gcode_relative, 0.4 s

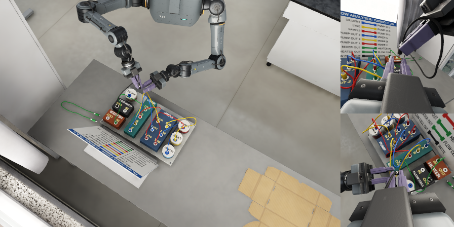R 598 -134 965, 41 40 -82, 69 -72 0, 11. L 593 -107 925, 69 -72 0, -72 -69 0, 20. Base. Camera 1344 82 2249, -42 -2 -91, -13 99 4

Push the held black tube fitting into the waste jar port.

T1 G91 G1 X-8.8 Y-50.1 Z-29.5 A0.0 B0.0 C0.0 S0.1
T2 G91 G1 X-38.2 Y40.2 Z-0.4
